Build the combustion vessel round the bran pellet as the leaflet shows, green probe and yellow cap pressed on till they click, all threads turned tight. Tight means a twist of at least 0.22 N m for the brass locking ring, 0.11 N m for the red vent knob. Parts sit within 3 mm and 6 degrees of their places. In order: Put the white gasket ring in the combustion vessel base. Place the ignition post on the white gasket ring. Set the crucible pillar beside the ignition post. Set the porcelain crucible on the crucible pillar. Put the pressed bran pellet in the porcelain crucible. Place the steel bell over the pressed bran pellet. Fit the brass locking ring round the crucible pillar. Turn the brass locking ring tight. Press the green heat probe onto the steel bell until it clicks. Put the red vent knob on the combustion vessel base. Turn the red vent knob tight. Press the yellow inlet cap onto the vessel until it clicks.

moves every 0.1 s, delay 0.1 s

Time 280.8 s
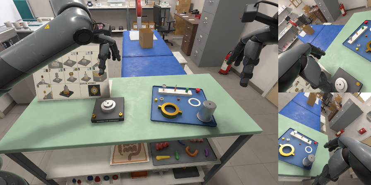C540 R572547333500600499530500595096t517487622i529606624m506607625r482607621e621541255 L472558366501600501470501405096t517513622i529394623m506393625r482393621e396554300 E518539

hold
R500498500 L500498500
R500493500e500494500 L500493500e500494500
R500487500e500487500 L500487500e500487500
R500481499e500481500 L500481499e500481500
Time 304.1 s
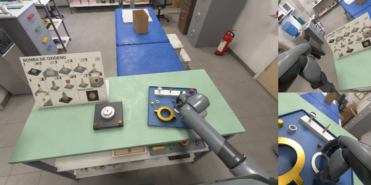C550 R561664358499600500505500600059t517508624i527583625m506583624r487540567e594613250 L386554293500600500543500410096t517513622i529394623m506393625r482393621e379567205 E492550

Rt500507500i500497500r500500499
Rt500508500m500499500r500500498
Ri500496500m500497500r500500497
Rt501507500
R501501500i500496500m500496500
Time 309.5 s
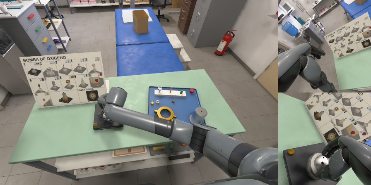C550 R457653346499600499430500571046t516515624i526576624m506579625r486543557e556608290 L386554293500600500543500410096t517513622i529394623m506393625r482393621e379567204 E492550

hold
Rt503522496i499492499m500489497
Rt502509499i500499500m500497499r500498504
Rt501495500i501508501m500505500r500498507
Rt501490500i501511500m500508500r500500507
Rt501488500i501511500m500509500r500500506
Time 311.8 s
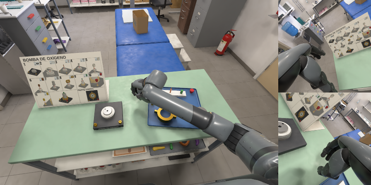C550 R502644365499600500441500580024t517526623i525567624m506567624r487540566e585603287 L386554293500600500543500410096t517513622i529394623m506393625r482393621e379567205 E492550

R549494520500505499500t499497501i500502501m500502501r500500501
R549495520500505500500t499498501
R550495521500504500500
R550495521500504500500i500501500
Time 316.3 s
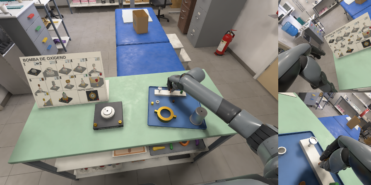C550 R551656386499600500455500589000t516540623i524556625m506551624r487541559e597597283 L386554293500600500543500410096t517513622i529394623m506393625r482393621e378567205 E492550

R500477500
R496467498
R490463496
R475471490500497499500e503493503
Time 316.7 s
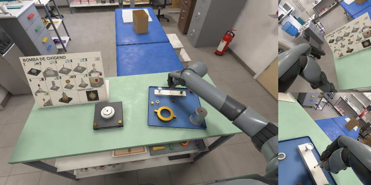C550 R550645385499600500455500589000t516540623i524556625m506551624r487541559e600594284 L386554293500600500543500410096t517513622i529394623m506393625r482393621e378567204 E492550

R459482484500494500500
R451492481500494500500
R449497481500494500500
R449499481500493500500
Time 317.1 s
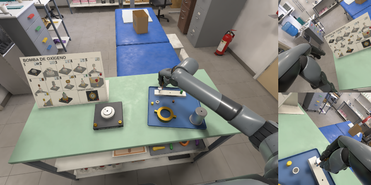C550 R532639379500600500449500586000t516540623i524556625m506551624r487541559e598594285 L386554293500600500543500410096t517513622i529394623m506393625r482393621e379567204 E492550

R450499480499493500500t503507498r500501499
R450499480499493500500
R450499481500494501500
R450499480500494501500
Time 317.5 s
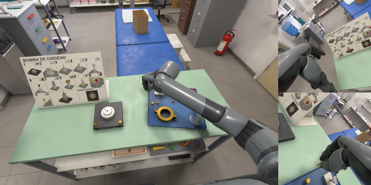C550 R510638370500600500440500580000t517540623i524556625m506551624r487542558e590598288 L386554293500600500543500410096t517513622i529394623m506393625r482393621e378567204 E492550

R449499480500493500500
R450499480500493500500
R450499481500494501500
R450499480500494501500
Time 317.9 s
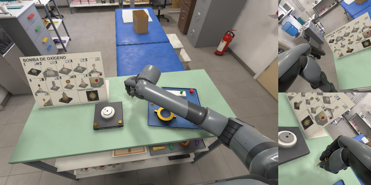C550 R488638361500600500433500574000t517540623i524556625m506551624r487542558e579602292 L386554293500600500543500410096t517513622i529394623m506393625r482393621e379567204 E492550

R450499480500494500500
R451499481500493500500
R453500482500493500500e471498509
R459501484500494501500
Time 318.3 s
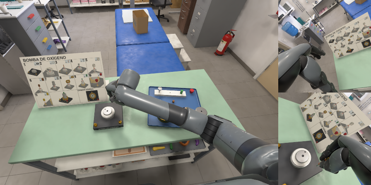C550 R466637353500600499426500567000t517540623i524556625m506551624r487542558e566603296 L386554293500600500543500410096t517513622i529394623m506393625r482393621e379567204 E492550

R468503487500496501500
R481507492
R492509496t501506498m500499499
R498507499
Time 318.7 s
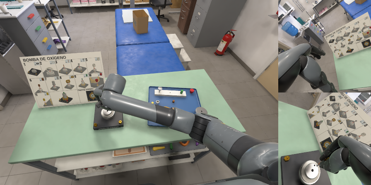C550 R455640348499600499423500563000t517540623i524556625m506551624r487542558e556603297 L386554293500600500543500410096t517513622i529394623m506393625r482393621e379567205 E492550

hold
hold
hold
R501501499501500502500
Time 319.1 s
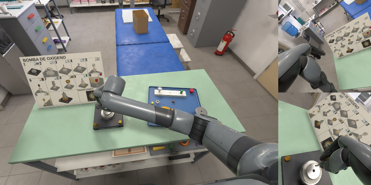C550 R454641348499600499423500563000t516540623i524556625m506551623r487542558e555603297 L386554293500600500543500410096t517513622i529394623m506393625r482393621e378567204 E492550

R501502499502500504500
R502502499503500505500
R502502498502500505500
R501503499501500503500
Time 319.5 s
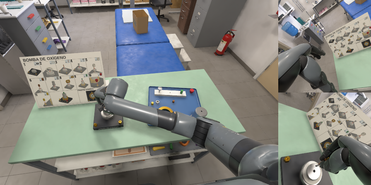C550 R454642347493600502423493563000t516540623i524556625m506551623r487542558e558605295 L386554293500600500543500410096t517513622i529394623m506393625r482393621e379567204 E492550

R500503501
hold
R499502501
R500502501
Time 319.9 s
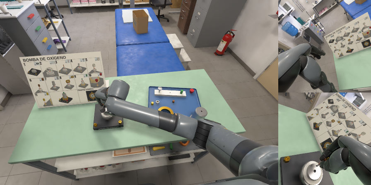C550 R454643347492600503423492563000t516540623i524556625m506551623r487542558e559606293 L386554293500600500543500410096t517513622i529394623m506393625r482393621e379567204 E492550

R500502500
R500503500
R500504500
hold
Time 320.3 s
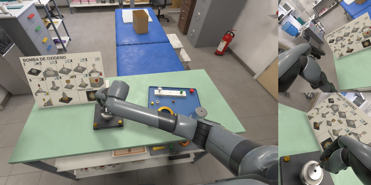C550 R454644348492600503423492563000t516540623i524556625m506551623r487542558e558606293 L386554293500600500543500410096t517513622i529394623m506393625r482393621e378567205 E492550

Ri499493498
hold
hold
R500502500
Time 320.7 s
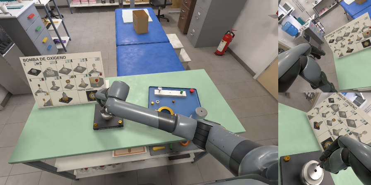C550 R454644348492600503423492563000t516539623i524555625m506551623r487542558e558606293 L386554293500600500543500410096t517513622i529394623m506393625r482393621e379567205 E492550

R500504500
R500505499
R500504500
R500503500
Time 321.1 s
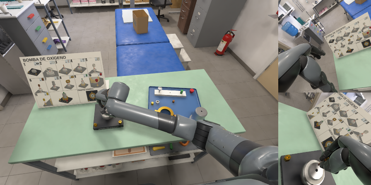C550 R454646347492600503423492563000t516539623i524555625m506551623r487542558e558606293 L386554293500600500543500410096t517513622i529394623m506393625r482393621e379567204 E492550

R500502500
hold
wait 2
Rt501503499i500497499
Rt500501500i500499500m500499500
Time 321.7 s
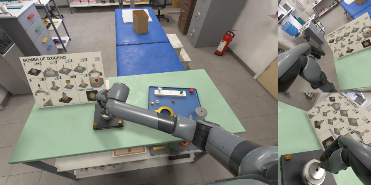C550 R454647348492600503423492563000t516539623i524555625m506551623r487542558e558607293 L386554293500600500543500410096t517513622i529394623m506393625r482393621e379567204 E492550

Rt500499500i500501500m500501500
Rt500498500i500502500m500502500
Rt500498500i500502500m500503500
Rt500497500i500503500m500504500
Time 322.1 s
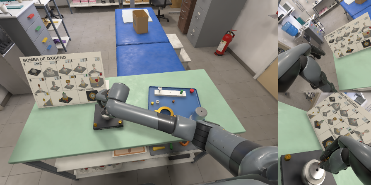C550 R454647348492600503423492563000t516538624i524557626m506552623r487542558e558607293 L386554293500600500543500410096t517513622i529394623m506393625r482393621e379567205 E492550

Rt500492500i501509499m500511501r500499503
Rt501493500i501509498m500513501r500499505
Ri501506499m500510501r500498506
Ri500501500m500503501r500499505
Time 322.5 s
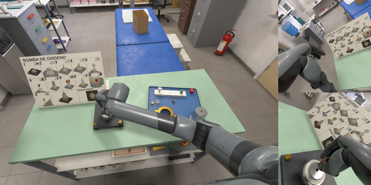C550 R454647348492600503423492563015t516531624i525564625m506562624r487541561e558607293 L386554293500600500543500410096t517513622i529394623m506393625r482393621e379567204 E492550

Ri500498501r500499504
Ri500498500m500498500
hold
hold
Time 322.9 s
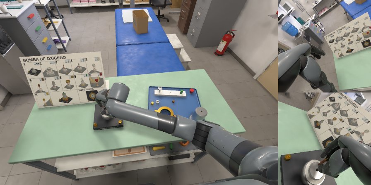C550 R454647348492600503423492563019t517529624i525564625m506564625r487540566e558607293 L386554293500600500543500410096t517513622i529394623m506393625r482393621e379567204 E492550

R500489500
R501478500
R504474501
R509476504t500497500i500503500m500503500
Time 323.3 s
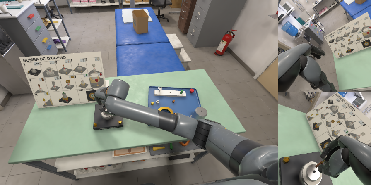C550 R454641348492600503423492563018t517529624i525564624m506564624r487540566e558606294 L386554293500600500543500410096t517513622i529394623m506393625r482393621e379567204 E492550

R524485513500502500500t500491500i501509500m500509500
R540495520499504499500t500489500i501511500m500511500
R548502524499506498500e531495499
R549504525499506498500
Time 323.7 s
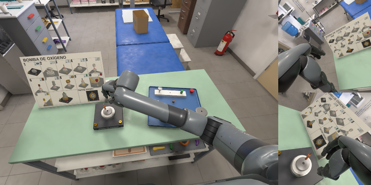C550 R467635354493600503426493566036t517521624i526573624m506573624r487540566e565604295 L386554293500600500543500410096t517513622i529394623m506393625r482393621e379567205 E492550

R549504525499505499500
R549504525499505499500
R548504525499505498500
R548504524499505498500
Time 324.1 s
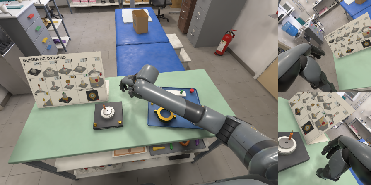C550 R488637365495600502431495572041t517518624i526576624m506575624r487540566e578601293 L386554293500600500543500410096t517513622i529394623m506393625r482393621e378567205 E492550

R549504524500506499500
R549504525500506499500
R549504525499505498500
R548504525499505498500
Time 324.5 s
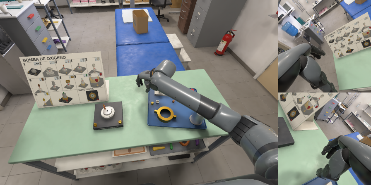C550 R509639376497600501437497578041t517518624i526576624m506575624r487540566e587598292 L386554293500600500543500410096t517513622i529394623m506393625r482393621e378567205 E492550

R547504524499505499500
R545504523499506499500
R540505520500505498500
R532506516500503498500
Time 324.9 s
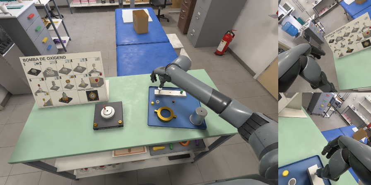C550 R530641387499600500444499583041t517518624i526576624m506575624r487540566e592594292 L386554293500600500543500410096t517513622i529394623m506393625r482393621e378567205 E492550

R519509509500502499500
R508510504
R502507501
hold
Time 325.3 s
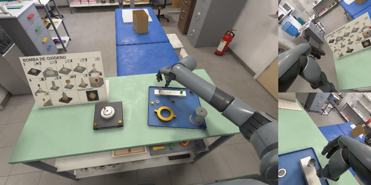C550 R537645390500600500446500584041t517518624i526576624m506575624r487540566e593593292 L386554293500600500543500410096t517513622i529394623m506393625r482393621e378567204 E492550

hold
R500500500
R499502499
R495508496
R490514494
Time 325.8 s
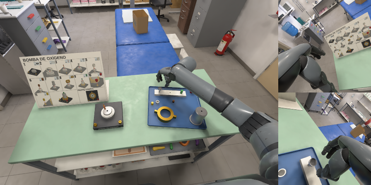C550 R537646390500600500446500584041t517518624i526576624m506575624r487540566e593593292 L386554293500600500543500410096t517513622i529394623m506393625r482393621e378567205 E492550

R491516494
R494515496
R497512498
R499509499
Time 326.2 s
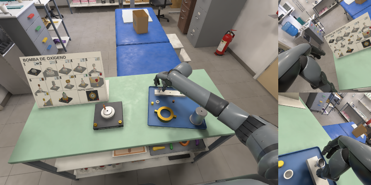C550 R533652388500600500446500584041t517518624i526576624m506575624r487540566e591596291 L386554293500600500543500410096t517513622i529394623m506393625r482393621e379567205 E492550

R500506500
hold
hold
Rt500504500i500498500m500497500
Rt500506500i500496500m500495500
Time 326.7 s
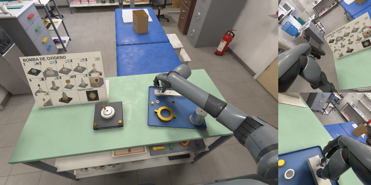C550 R533654388500600500446500584041t517518624i526576624m506575624r487540566e590597290 L386554293500600500543500410096t517513622i529394623m506393625r482393621e378567205 E492550

Rt500506500i500496500
Rt500505500i500496500m500495500
Rt500504500i500496500m500495500
Rt500504500i500496500m500495500
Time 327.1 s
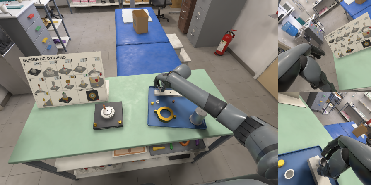C550 R533654388500600500446500584029t517525624i526571624m506569624r487540566e590597290 L386554293500600500543500410096t517513622i529394623m506393625r482393621e378567205 E492550

Rt500504500i500496500m500495500
Rt500504500i500496500m500495500
Rt500504500i500496500m500495500
Rt500501500i500501500m500499500
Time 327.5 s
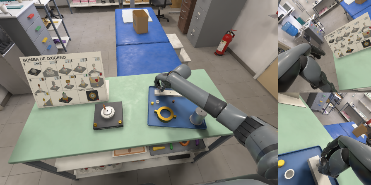C550 R533654388500600500446500584021t517528624i525567625m506564625r487540566e590597290 L386554293500600500543500410096t517513622i529394623m506393625r482393621e378567205 E492550

Rt501505498i500499499m500499499
Rt501509497i500497499m500498498r500500498
Rt501509497i500495499m500496498r500500497
hold
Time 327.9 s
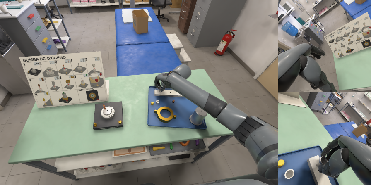C550 R533654388500600500446500584019t517530623i525567624m506563624r487540565e590597290 L386554293500600500543500410096t517513622i529394623m506393625r482393621e378567205 E492550

Rr500500497
Rr500500497
hold
R500498500i500495499r500500497
R500489500
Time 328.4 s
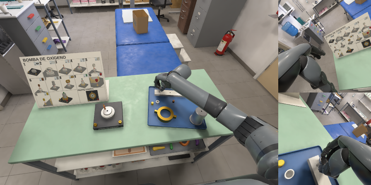C550 R533654388500600500446500584018t517530623i525567624m506563624r487540561e590597290 L386554293500600500543500410096t517513622i529394623m506393625r482393621e378567205 E492550

R499479499t500508499r500501497e507492502
R491478494500502500500i500494499m500496499e506495500
R480482488500504500500
R470488483501510501500t501509498r500501499
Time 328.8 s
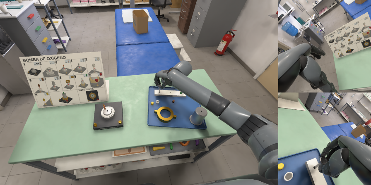C550 R532648387500600500447500585018t516530623i525567625m506563624r487541558e592595291 L386554293500600500543500410096t517513622i529394623m506393625r482393621e378567204 E492550

R463492480502515501500
R459494476502517500500
R456494475502516500500r500501499
R455494475501516501500
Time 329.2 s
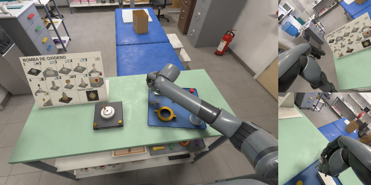C550 R517643378499600503464497593018t516530624i525566625m506563624r487542557e586602287 L386554293500600500543500410096t517513622i529394623m506393625r482393621e378566205 E492550

R455494475501516501500
R455495474502516500500
R454494474502516500500
R454494475501516500500e459506502
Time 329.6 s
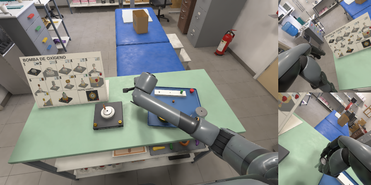C550 R497641367499600505488495599018t516530624i525566625m506563624r486543556e571609286 L386554293500600500543500410096t517513622i529394623m506393625r482393621e378566205 E492550

R454494475501516500500e459501504
R455494475502516500500e461495508
R456494475502515501500e459494507
R459495477501516501500e456495501
